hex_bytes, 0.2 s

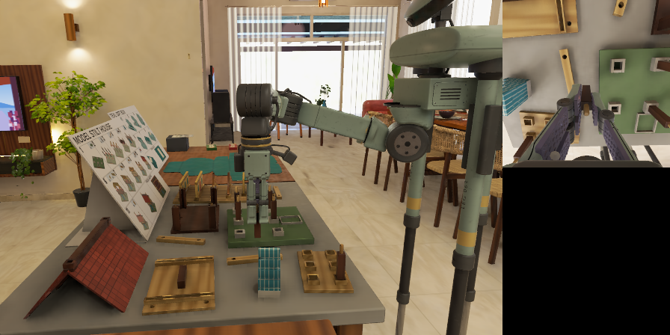R 8 290 746, 0 100 -1, -4 1 100, 13. Base. Camera 384, 0 24 97, 100 2 0

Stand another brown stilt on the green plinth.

91599A80F7EF7F07B6F0A800800800
